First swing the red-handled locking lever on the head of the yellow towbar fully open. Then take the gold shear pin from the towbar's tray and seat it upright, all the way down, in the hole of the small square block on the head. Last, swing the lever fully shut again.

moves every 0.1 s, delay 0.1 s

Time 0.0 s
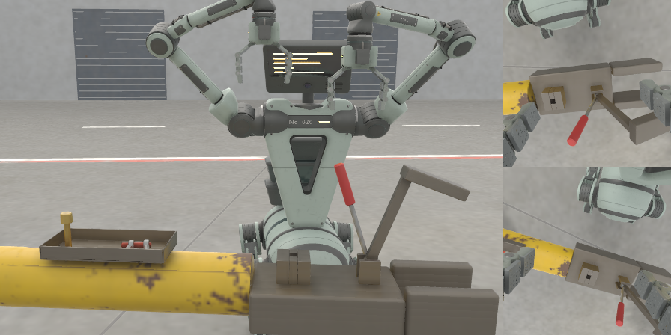C511 R509509597500600500600500502116e435479627 L569525573500600500600500503116e644479610

hold
R496501498 L499501499
R489502495500501500500e491512492 L498502497499500500500
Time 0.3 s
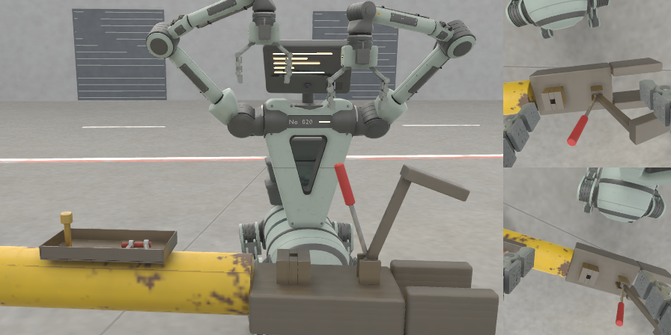C511 R508509597500600500600500502116e435479627 L569525573500600500600500503116e644479610

R477505490499502500500e485519492 L495505495498501499500
R466508485498503500500e479523499 L493508492497501498500
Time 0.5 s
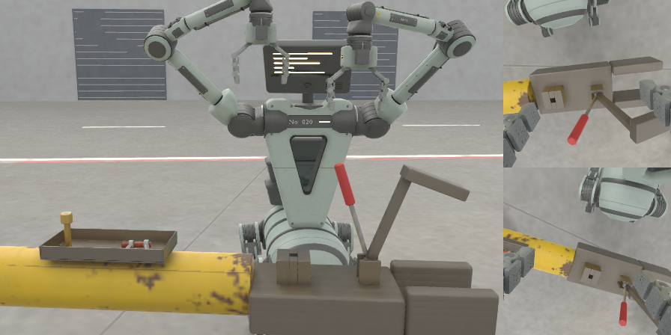C511 R505510596500600500600500501116e433481625 L568526572500600499600500502116e644479609

R458509482498504501500e477525505 L491510490495501498500
R454511479498505501500e478525509 L489512487494502498500
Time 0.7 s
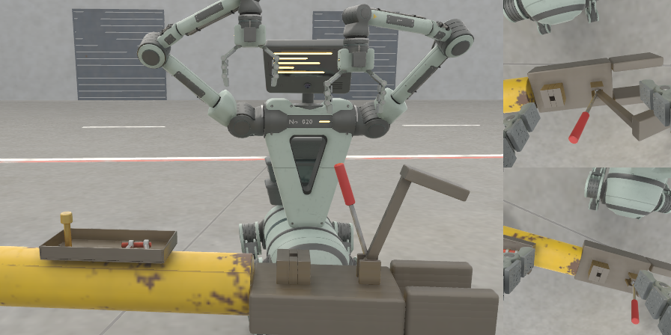C511 R494512591500600498600500498116e426489625 L566529569502600495600498501116e641478608

R452512478497505501500e480522516 L488514485493502497500
R451512478497505501500e482518521 L487515484491502496500
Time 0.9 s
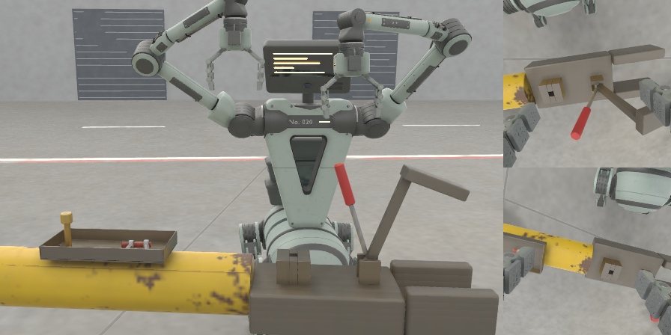C511 R487514587500600497600500495116e423492627 L564531567503600492600497500116e640478607

R452512479497506502500e485516520 L488514484490503496500
R452513478496507502500e487516517 L490514485490503497500
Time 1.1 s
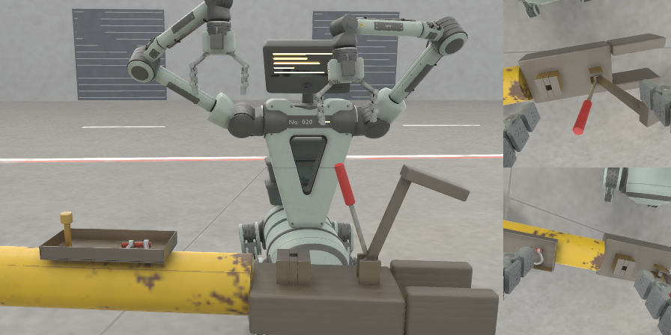C511 R476517582499600495600500491116e419496631 L561534563507599484600493499116e636477606

R452514478496507502500e488518514 L491514485491503497500
R452515478496507502500e489519510 L491514485491503497500
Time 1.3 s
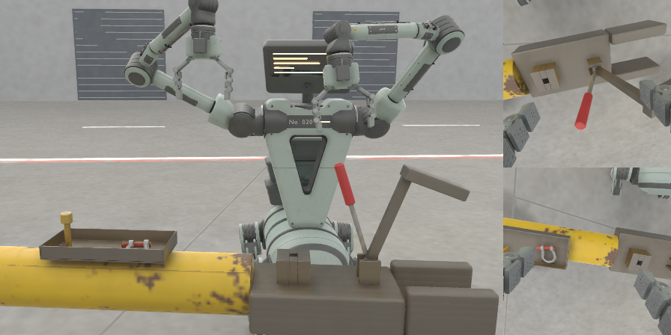C511 R466520577498600493599501486116e416500635 L559537560509597477599490497116e634476604

R452515478496507502500e489521507 L491514485491503497500
R453516478496507502500e490522504 L492513486490503496500
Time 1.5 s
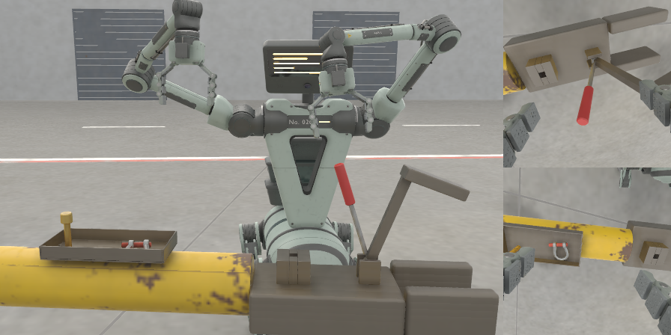C511 R455524573497599490598501481116e414505637 L557541556511595471599487495116e631476603

R453518478496507502500e491524501 L493513486490502496500
R453519478496507502460e492525499 L493514485491502497460
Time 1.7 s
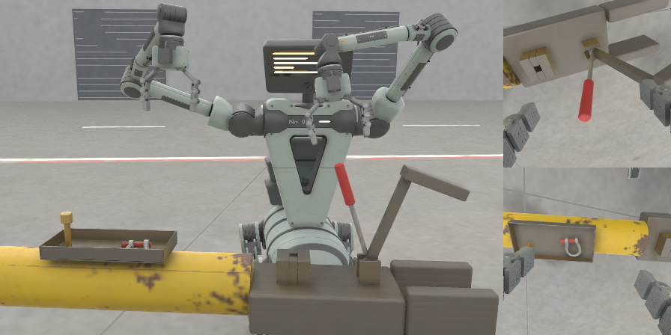C511 R445527568496599488597501476116e411510638 L555543553513592463598484495116e628475602

R453519478496507502460e493526496 L494515484491503497460
R454520478496507502460e494524498 L496515485491503496460
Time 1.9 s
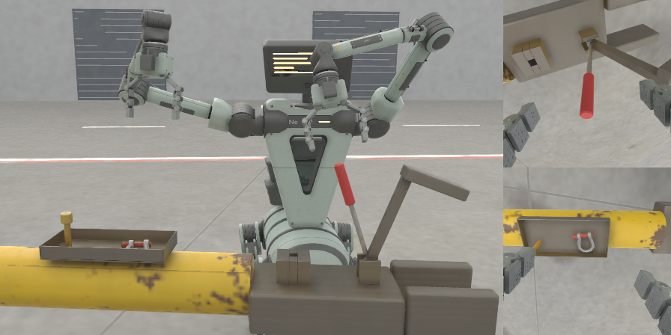C511 R435532563495599486596501471116e409515638 L554547550515589457598481494116e625474601

R455523478496507502500 L496515485491503496500
R456524478496506502460 L497516483491503497460
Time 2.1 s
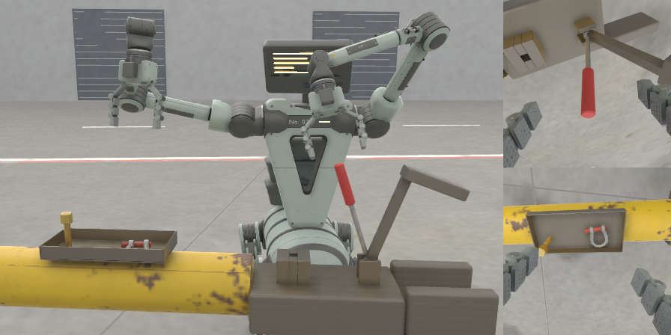C511 R422538557493598483593501464098e408522637 L553551546517585449597476493102e620474600

R457526479496506502460 L500517483491503497460
R458529479496506502467 L501517483491502497463
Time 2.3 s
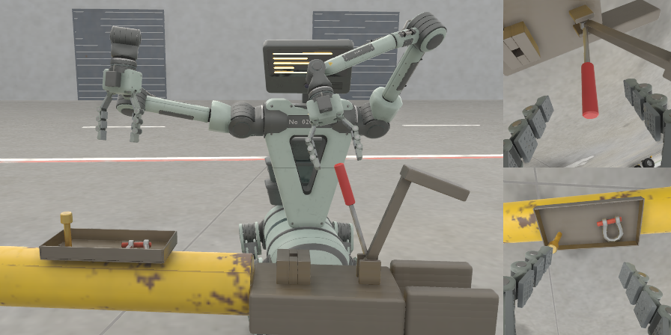C511 R415542554492598482592501462077e407524637 L552554542518582445596474493081e619475599

R460532480497506501500 L502516484492502497500
R463534480497505501500 L504515485494502497500
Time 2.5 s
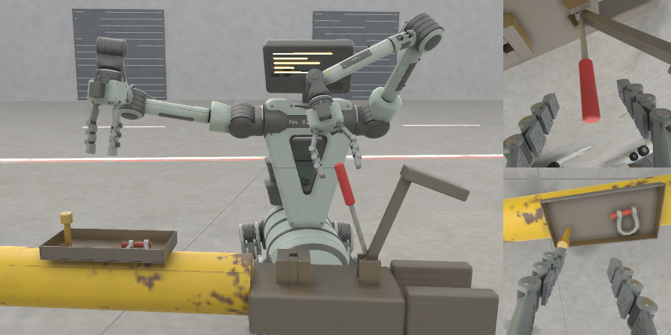C511 R406549549490598480590501457051e407526637 L553557539519577439596471493071e617475597

R467537482497504502500 L504514487495502498500e493502496
R471542483497503502500 L504512489497501499500
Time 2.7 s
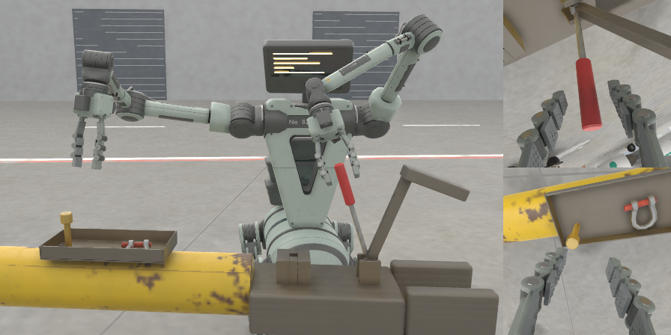C511 R399556545489597479589500454051e407528637 L554561536519574436595469493052e615476596

R477541486498502501500 L503510491
R485537489 L502508493500500500460
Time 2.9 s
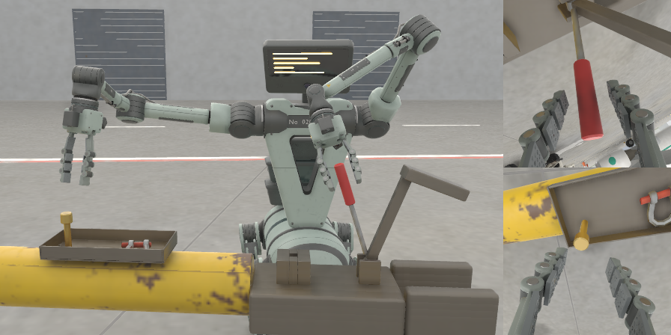C511 R392568541488597478588500452051e406530637 L555564533519573434595468493052e614477594

R492528493 L502506495500500500460
R496520496 L501504496500500500460
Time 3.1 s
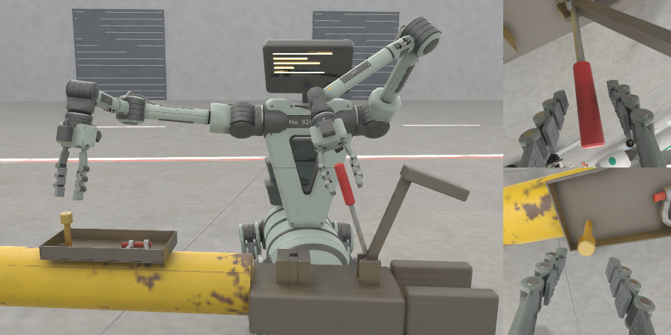C511 R390574540488597478588500452051e406531636 L555565532520573434595468493052e614478594

R499511498
L500501499500500500460
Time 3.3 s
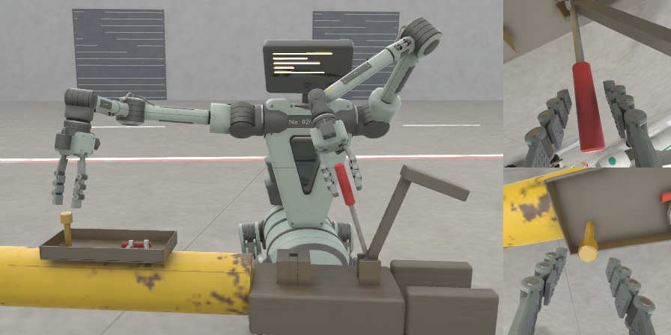C511 R389577539488597478588500452051e406532636 L555566531520573434595468493037e614478593

L500500500500500500469
hold
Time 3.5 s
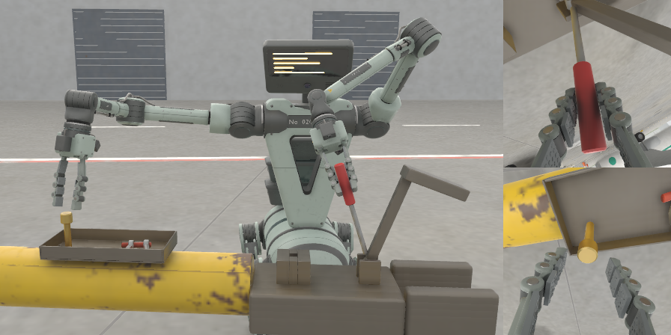C511 R389578539487597478588500452051e406532636 L555566531519573434595468493023e614479593

hold
hold
L508498499500500504500
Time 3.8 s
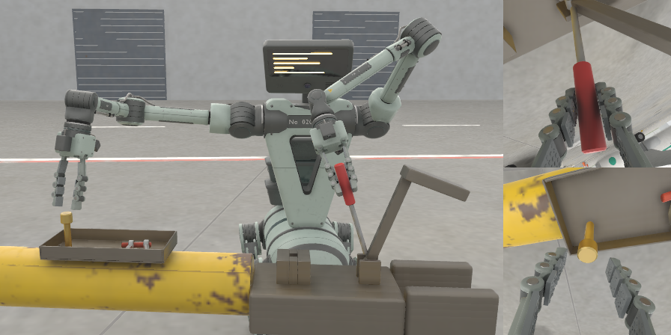C511 R389578539487597478588500452051e406532637 L555566531519573434595468493023e614479593

L516495498500500509500
L527494498501499514500
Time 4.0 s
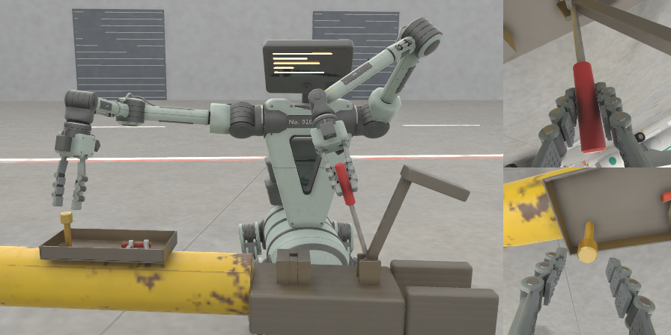C511 R389578539488597478588500452051e406532637 L556566531518573434595470493023e616479593

L534494497501499518500e564512518
L536496497501499519500e566518522
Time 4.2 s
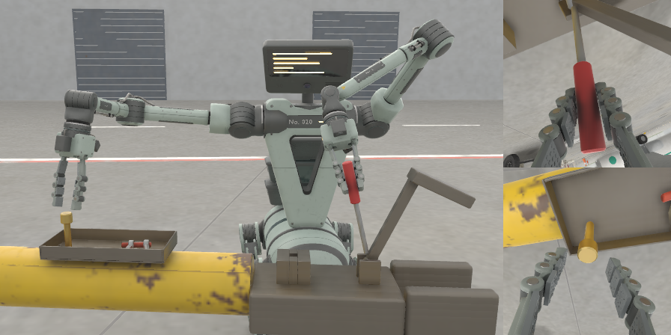C511 R389578539488597478588500452051e406532637 L560564531510575435598480492023e627480595

L534498497502499518500e561525523
L533501497502499517500e561539521
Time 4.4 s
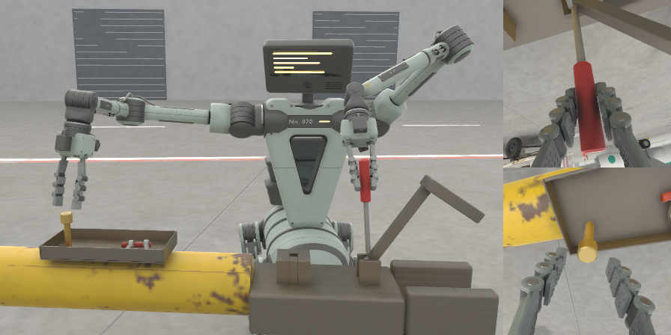C511 R389577539488597478588500452051e406532637 L568563530498576435600496492023e642484601

L533503497502499517500e558545523
L534505497502498518500e550546527
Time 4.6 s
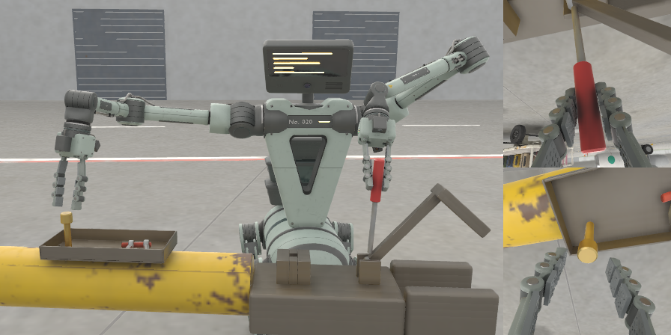C511 R389578539488597478588500452051e406532637 L575563530487576437599510491023e656493606

L532507497501498517500e544549529
L532510497501498517500
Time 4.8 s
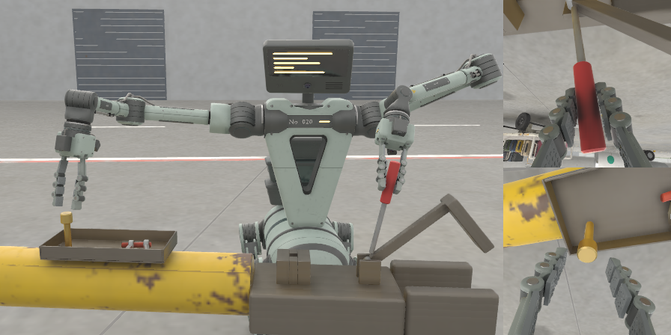C511 R389578539488597478588500452051e406532637 L582565529476574438597524492023e668503612

L531512497502499517500
L530514498502499517500
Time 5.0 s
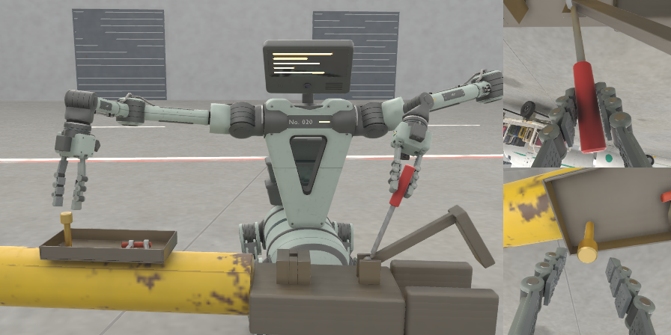C511 R389578539488597478588500452051e406532636 L589567529466571438593537492023e676514619

R500501499 L528516498502499517500
R500506499 L527518498502499517500
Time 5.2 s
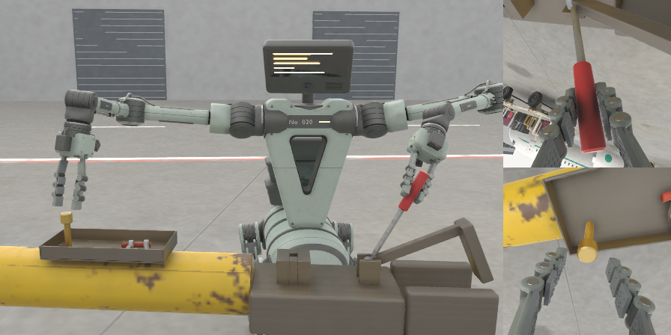C511 R389578539488597478588500452051e406532637 L596570528456566439586550493023e681523627

R499513498 L525519499502499517500
R498519498 L523520499502499516500
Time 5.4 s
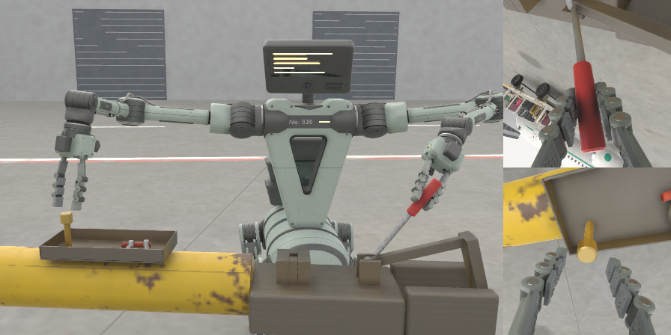C511 R389579539487597478588500452051e406532636 L601574528447560440578562493023e684529633

R499520498 L520519499502499514500
R499517498 L514515499502499510500
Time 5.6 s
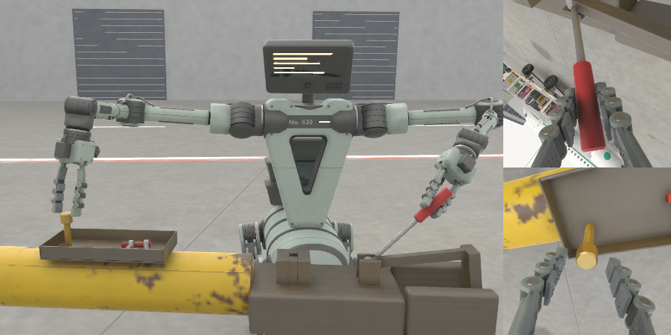C511 R389583538487597478588500452051e406533636 L607578527440553440569572494023e686535637

R499511499 L509509500501499506500
R499505500 L504503500
